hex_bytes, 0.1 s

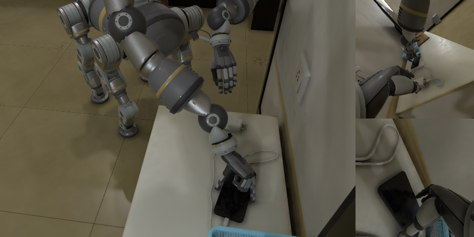R 146 691 441, -19 87 -46, 93 0 -38, 56, tips 13 -7 104, 12 85 105, 5 37 55, -9 35 48, -18 35 44. L 130 611 790, 2 98 -20, -12 20 97, 26, tips 20 -51 94, 17 -89 104, 3 -90 105, -11 -90 102, -24 -87 86. Camera 704, 0 70 72, 100 0 0

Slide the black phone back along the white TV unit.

79F7FE75B8008008004DC80080080080080080080080080080080082E80F7F7822800800800800800800ADB800800800800800800800800800800800800800800800
